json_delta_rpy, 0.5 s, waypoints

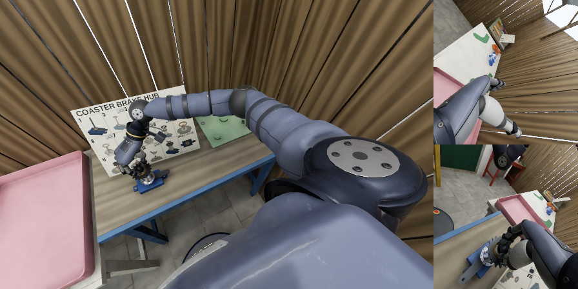R 496 26 984, -1 3 -100, -24 97 3, 18, tips 12 27 124, 24 59 125, 6 61 126, -10 40 61, -21 39 56. L 476 444 1339, 100 1 7, -2 -92 40, 96, tips 15 12 123, 21 -106 124, 4 -106 125, -13 -107 122, -28 -104 102. Base. Head -36 55. Camera 108 -43 1519, 47 -34 -82, -59 -80 0

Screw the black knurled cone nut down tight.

{"right": {"position": {"x": 1.1, "y": -0.9, "z": -0.4}, "rotation": {"roll": -0.2, "pitch": -0.2, "yaw": -41.9}, "grip": 0.02, "thumb": {"thumb_x": 6.4, "thumb_y": 22.1, "thumb_z": -7.2}, "index": {"index_x": -2.0, "index_y": -8.5, "index_z": -3.0}, "middle": {"middle_x": -0.4, "middle_y": -13.5, "middle_z": -6.5}, "ring": {"ring_x": 0.2, "ring_y": 1.3, "ring_z": -4.4}, "little": {"little_x": 0.0, "little_y": 1.1, "little_z": -3.4}}, "left": {"position": {"x": 0.4, "y": 0.0, "z": 0.0}}, "head": {"pan": 0.1, "tilt": 0.0}}
